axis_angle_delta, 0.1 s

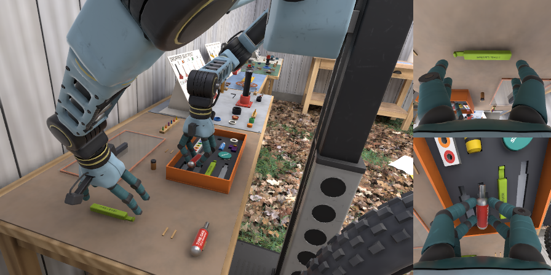R 257 96 52, 1 0 -100, -100 9 -1, 16, tips 18 -16 130, 19 17 131, -19 17 131, -19 -16 131. L 362 331 44, 3 -36 -93, 100 7 0, 112, tips 19 66 131, 19 -66 131, -19 -66 131, -19 66 131. Base. Camera 36 707 422, 28 -86 -42, -94 -34 8

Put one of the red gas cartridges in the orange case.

right position: -0.4 0.3 -0.4; rotation: 0.00 0.01 1.00 8.6; gripper: 0.1; thumb: 0.0 0.8 -0.3; index: 0.0 -1.3 -0.5; middle: 0.0 -1.3 -0.5; ring: 0.0 1.2 -0.5
left position: 0.0 0.0 0.0; thumb: 0.0 0.0 0.0; index: 0.0 0.1 0.0; middle: 0.0 0.1 0.0; ring: 0.0 0.0 0.0
base: 0.0 0.0 0.0
